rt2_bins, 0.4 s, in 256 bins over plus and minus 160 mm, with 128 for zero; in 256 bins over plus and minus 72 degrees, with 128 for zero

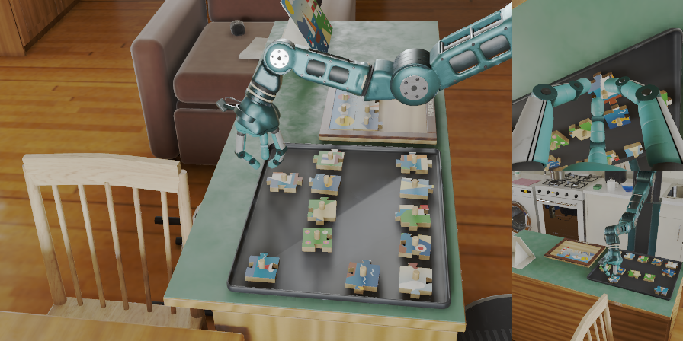R 665 -103 71, -6 -8 -100, -90 -43 9, 22, tips 0 -20 153, 17 10 153, -17 10 152. Base. Camera 618 1096 879, 5 -82 -57, -100 0 -7

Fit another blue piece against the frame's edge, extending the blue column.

0 142 230 128 130 125 129 217 128 128 128 128 128 128 128 128 128 128 128 128
